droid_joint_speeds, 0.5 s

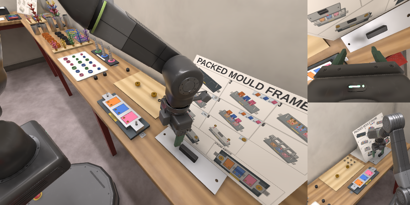R joints 36 44 82 0 54 -7, 446 -362 80, 0 1 -100, -49 -87 0, 79. Torso joints 437. Camera 193 -479 482, 57 44 -69, 63 -78 2

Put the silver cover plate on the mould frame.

[0.18, 0.18, -0.32, 0.00, 0.13, -0.80, 0.28, 0.000]
